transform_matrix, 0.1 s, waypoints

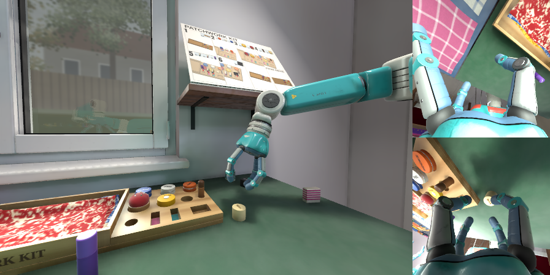R 386 -329 866, 12 40 -91, -99 7 -10, 48, tips 0 -31 123, 31 0 123, 0 31 123, -31 0 123. L 441 251 969, 0 1 -100, 88 -47 0, 67, tips 0 40 124, 96 0 109, 0 -40 123, -96 0 109. Base. Head -36 2. Camera 152 -53 988, 81 -59 -4, -59 -81 0
right matrix: -0.026 -0.992 0.122 0.386 -0.914 0.073 0.399 -0.329 -0.405 -0.101 -0.909 0.866; gripper: 0.048; thumb: 0.000 -0.031 0.123; index: 0.031 0.000 0.123; middle: 0.000 0.031 0.123; ring: -0.031 0.000 0.123
left matrix: 0.468 0.884 0.004 0.441 0.884 -0.468 0.007 0.251 0.008 0.000 -1.000 0.969; gripper: 0.067; thumb: 0.000 0.040 0.124; index: 0.096 0.000 0.109; middle: 0.000 -0.040 0.123; ring: -0.096 0.000 0.109
base: 0.000 0.000 0.000
head: -0.627 0.035

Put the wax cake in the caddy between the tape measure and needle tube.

right matrix: -0.103 -0.988 0.112 0.384 -0.917 0.138 0.374 -0.328 -0.385 -0.064 -0.921 0.864; gripper: 0.049
left matrix: 0.468 0.884 0.004 0.441 0.884 -0.468 0.006 0.251 0.007 0.000 -1.000 0.969; gripper: 0.066; ring: -0.096 0.000 0.108
base: -0.001 0.000 -0.001
